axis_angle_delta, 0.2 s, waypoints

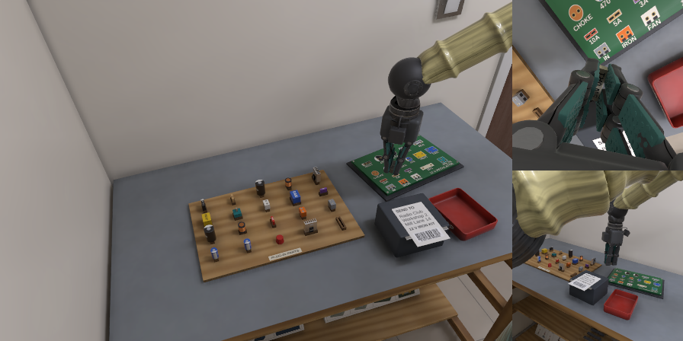R 602 -356 117, 0 1 -100, -89 -45 0, 9. Base. Camera 171 311 766, 65 -40 -65, -59 -80 -9

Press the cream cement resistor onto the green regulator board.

position: -0.3 -6.8 -0.1; rotation: -0.05 0.03 -1.00 16.5; gripper: 0.0
base: 0.0 0.0 0.0
